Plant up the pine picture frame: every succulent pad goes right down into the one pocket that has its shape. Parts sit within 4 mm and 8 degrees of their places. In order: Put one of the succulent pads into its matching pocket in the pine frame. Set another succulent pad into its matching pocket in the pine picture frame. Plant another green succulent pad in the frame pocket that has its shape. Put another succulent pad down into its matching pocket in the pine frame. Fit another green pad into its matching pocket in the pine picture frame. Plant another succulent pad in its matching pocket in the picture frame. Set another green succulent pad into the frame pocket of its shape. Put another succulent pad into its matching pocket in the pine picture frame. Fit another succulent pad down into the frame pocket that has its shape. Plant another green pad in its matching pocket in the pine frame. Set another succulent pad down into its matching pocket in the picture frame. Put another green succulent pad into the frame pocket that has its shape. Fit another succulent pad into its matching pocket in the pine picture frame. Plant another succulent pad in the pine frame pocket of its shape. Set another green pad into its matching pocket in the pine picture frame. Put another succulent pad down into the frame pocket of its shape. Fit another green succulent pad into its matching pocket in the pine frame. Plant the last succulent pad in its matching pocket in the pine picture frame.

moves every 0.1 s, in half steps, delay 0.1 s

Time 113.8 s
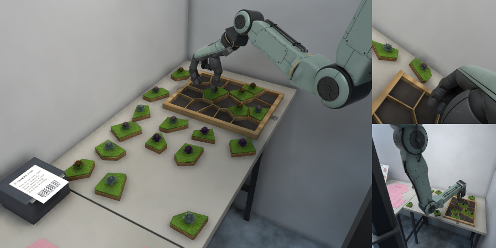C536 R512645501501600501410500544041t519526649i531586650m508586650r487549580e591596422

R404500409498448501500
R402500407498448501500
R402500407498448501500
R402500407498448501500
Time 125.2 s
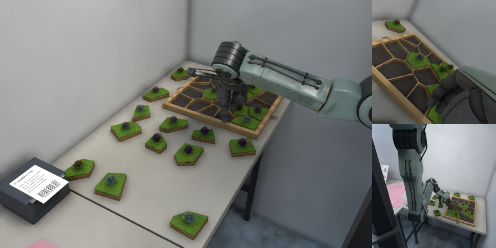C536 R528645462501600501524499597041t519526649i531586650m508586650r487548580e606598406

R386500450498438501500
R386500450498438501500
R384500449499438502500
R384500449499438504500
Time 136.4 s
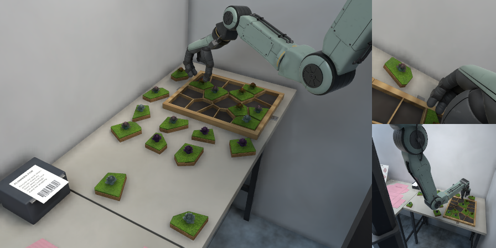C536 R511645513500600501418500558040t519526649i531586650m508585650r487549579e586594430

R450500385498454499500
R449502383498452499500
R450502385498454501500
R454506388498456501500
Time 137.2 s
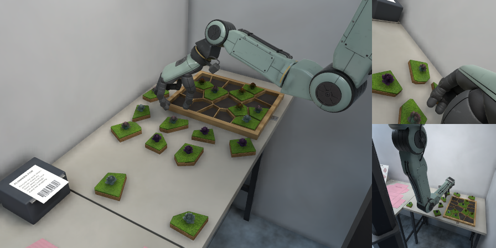C536 R494648474500600501400500507040t519526649i531586650m508585650r487549579e588596419

R495508490498494499500
hold
hold
hold
R501508498
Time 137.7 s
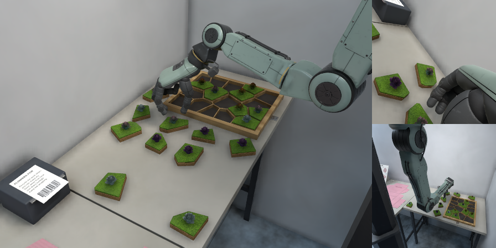C536 R494649473500600500400500504040t519526649i531586650m508585650r487549579e588596419

R501520498
R500530500
R500534500
R500530500
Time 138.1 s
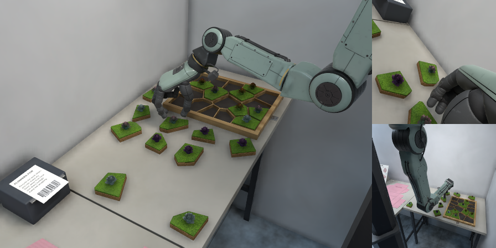C536 R494654472501600500400501504040t519526649i531586650m508585650r487549579e588596419

R500520500
R500510500
hold
hold
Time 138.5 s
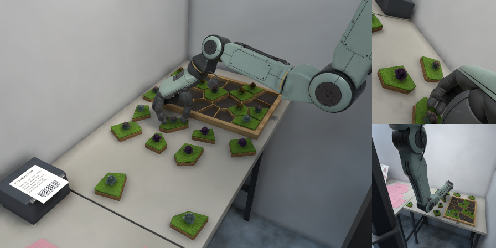C536 R494658472500600500400500504040t519526649i531586650m508585650r487549579e588596419

hold
Rt500504500i500497500m500496500
Rt500506500i500496500m500495500
Ri500496500m500495500
Rt500505500i500496500m500495500
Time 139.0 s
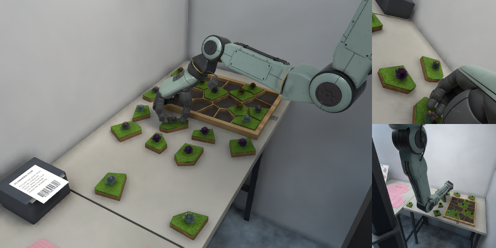C536 R494658472500600500400500504031t520531649i531582650m508581650r487549579e588596419

Rt500504500i500496500m500495500
Rt500499500i500496500m500499500
Ri500496500m500500499
Rt500504499i499500500m500498499
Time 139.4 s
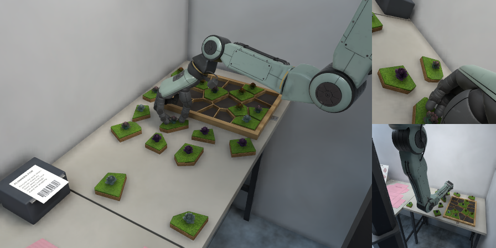C536 R494658472500600500400500504028t520531649i531578650m508579650r487549579e588596419

Rt500510498i499500500m500496499r500500498
Rt500508499r500500496
R500494500t500506499
R500486500i500498499r500500497
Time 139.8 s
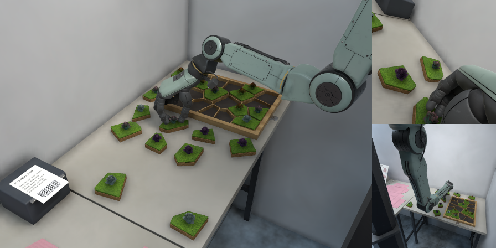C536 R494657472500600500400500504027t520533649i530579650m508579650r487549576e588596419

R500474500r500501497
R501460502r500501497
R507452504500502500500
R519450508500506500500m500495499r500501498
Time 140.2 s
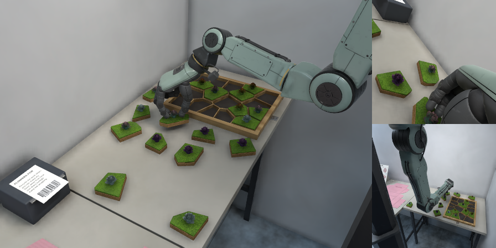C536 R494649473500600500400500505026t520533649i531578650m508579650r487550573e589596419

R537458515500508500500t500506499
R562470524500512500500t500507498m499495498
R582484532498516499500r500500499
R598494537498520499500i500498500r500500498
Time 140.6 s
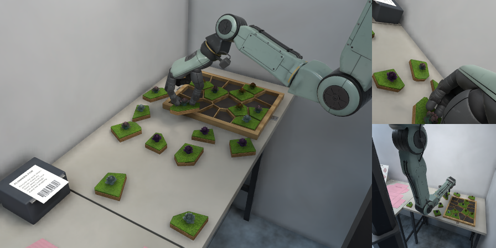C536 R507642478500600500401500514026t520533649i531578650m508578650r487550571e594597415

R603500541500522500500
R606502544501522498500
R606502544501524498500
R607500542501524498500
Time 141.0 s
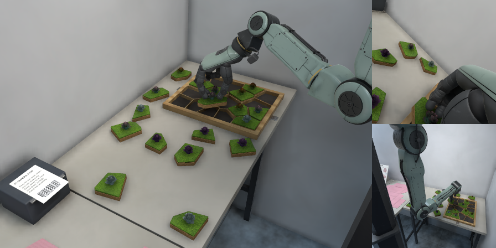C536 R530642487499600500405499531025t520534648i531579650m508578650r487550569e601598408

R608500542501522496500
R608502544501522496500
R600502542501522498500
R589502537501518498500
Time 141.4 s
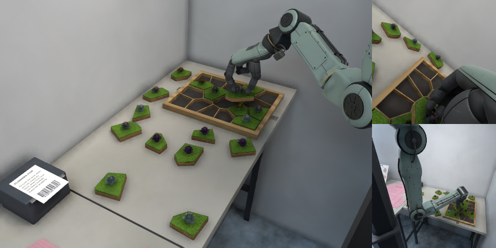C536 R553642496499600500412499547025t520534648i531579650m508578650r487550569e602598404

R569506529501514496500
R544512519501510498500
R526520512501506498500
R511528505
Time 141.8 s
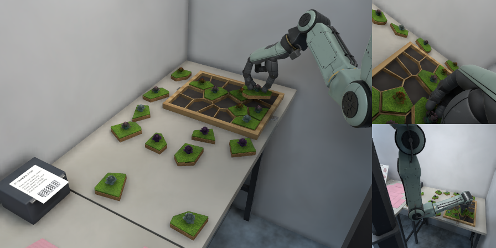C536 R565644501499600500416499554025t519534648i531579650m508578650r487550569e601598404

R502530501t500506499i499497499
R500524500
R500514500
R500506500
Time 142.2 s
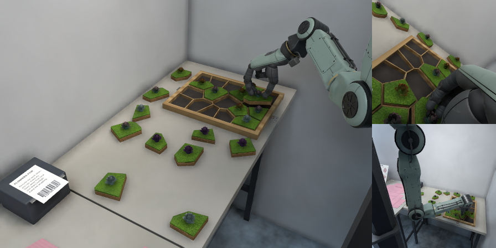C536 R565650501500600500416500554025t519533649i531578650m507577650r487550569e601598403

hold
hold
hold
R500500500500504500500
R499502502500512500500
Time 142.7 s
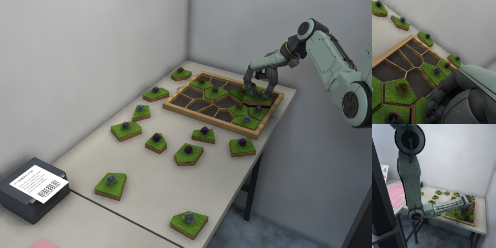C536 R565650501500600500416500555025t519533649i531578650m507577650r487550569e602598403

R499506502500514500500
R500508500
R501510498
R500510500
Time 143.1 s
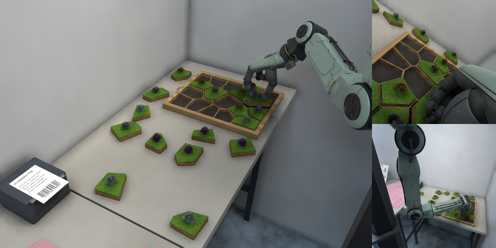C536 R565652501500600500420500560025t519533649i531578650m507577650r487550569e602597401

R500512500
R500512500
R500510500
R500510500
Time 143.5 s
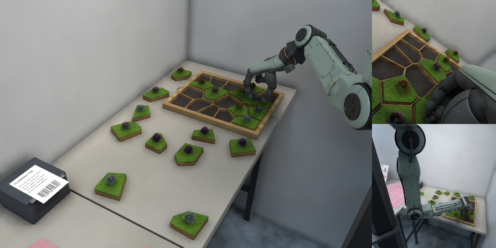C536 R565654501500600500420500560025t519533649i531578650m507577650r487550569e602598401

R500510500
R500506500
R500502500
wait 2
Rt500503500i500498500m500498500
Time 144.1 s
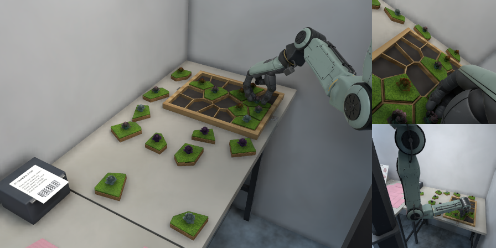C536 R565656501500600500420500560028t519532649i531579650m507578650r487550569e602597401

Rt500501500i500499500m500499500
Rt500499500i500501500m500501500
hold
Rt500499500i500501500m500501500
Rt500499500i500502500m500502500
Rt500495500i500505500m500505500
Rt500493500i500505500m500507500r500499505
Rt500493500r500499507
Rr500499507
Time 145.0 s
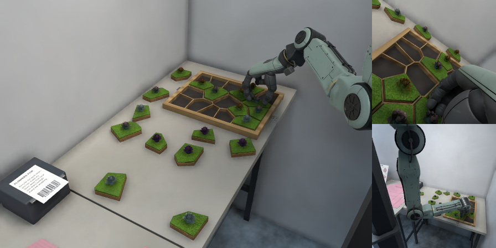C536 R565656501500600500420500560038t519527649i531584650m508585650r487550572e602598401

Ri500501500m501500500r500499505
Rt501498500
R500496500t501499500r500500502
R500486500t501500500
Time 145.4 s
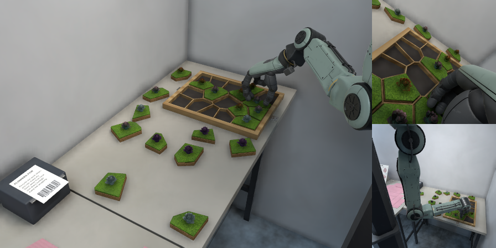C536 R565656501500600500420500560043t520524649i531586650m508585650r487548579e602598401

R500474500t500502500
R501462498t500503500
R498458493500496500500
R493466481500486500500
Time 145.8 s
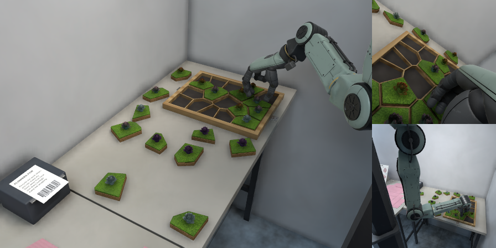C536 R565649501500600501420500559040t520526649i531586650m508585650r487549579e602597401

R486478463498472499500
R478492439498456499500
R470498418500442500500
R464500402500430500500
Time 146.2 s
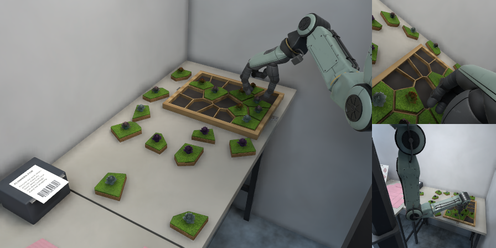C536 R561645490500600501407500537040t520527649i531586650m508585650r487549579e602597398

R461500393498422501500
R461502391498420501500
R461502393498422501500
R462504395496424499500
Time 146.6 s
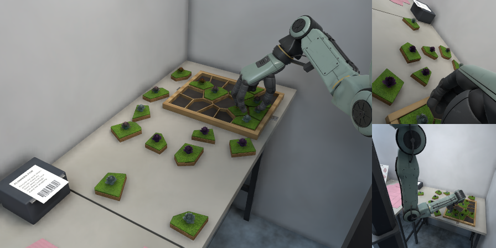C536 R553645467500600501402501479040t520527649i531586650m508585650r487549579e605597395

R467510405496432499500
R474514426498446501500
R482514449498462501500
R489512472498480501500
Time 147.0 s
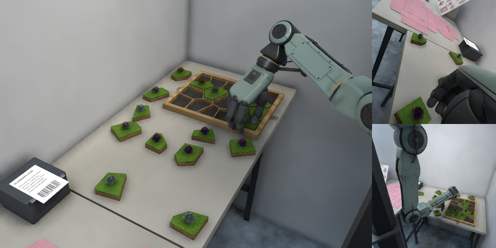C536 R546647448501600501422501437040t520527649i531586650m508585650r487549579e608597396

R495508488498492501500
hold
hold
hold
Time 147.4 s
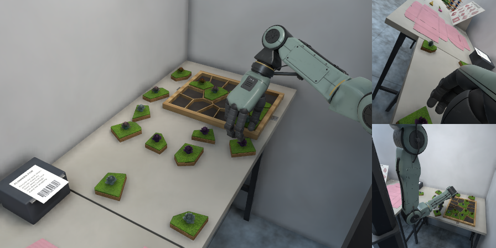C536 R545649446500600500426500433040t520527649i531586650m508585650r487549579e608597396

R500510500
R500520500
R500530500
R500536500
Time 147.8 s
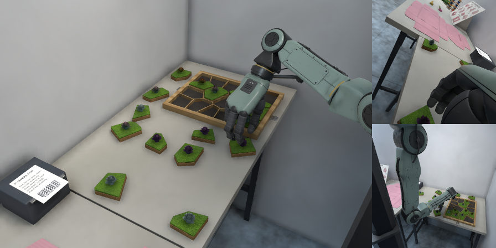C536 R545653446500600500426500433040t520527649i531586650m508585650r487549579e608597396

R501530498
R501520498
R500510500
hold
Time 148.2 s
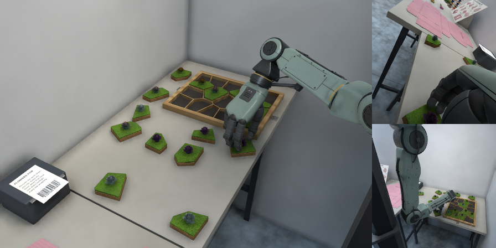C536 R545658445500600500426500433040t520527649i531586650m508585650r487549579e608597396

hold
Rt499501500i500498500m500498500
Rt499505500i500495500m500495500
Ri500495500m500495500
Rt500505500i500495500m500495500
Rt500504500i500495500m500495500
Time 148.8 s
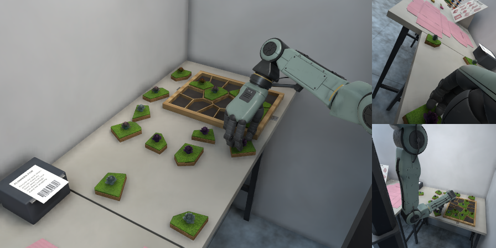C536 R545658445500600500426500433030t519531649i531581650m508581650r487549579e608597396

Rt500504500i500495500m500495500
Rt500501500i500499500m500499500
Rt501506498i499499499m500498498r500500498
R500500500t501507498i499498499r500500496
